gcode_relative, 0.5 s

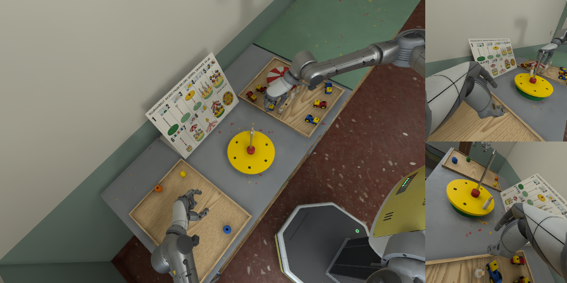R 613 -210 122, 1 4 -100, 49 87 4, 24, tips 14 23 134, 16 79 135, 7 47 80, -11 43 71. L 568 313 173, -15 -64 -75, -89 41 -18, 31, tips 13 -18 134, 17 -84 135, 7 -47 80, -11 -44 71. Base. Camera 340 355 1013, 38 -27 -89, -75 -65 -13

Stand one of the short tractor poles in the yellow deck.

T1 G91 G1 X-5.9 Y-63.4 Z-36.5 A0.3 B-0.8 C-0.7 S23.4
T2 G91 G1 X0.0 Y-0.4 Z0.1 A0.0 B0.0 C0.0 S31.5
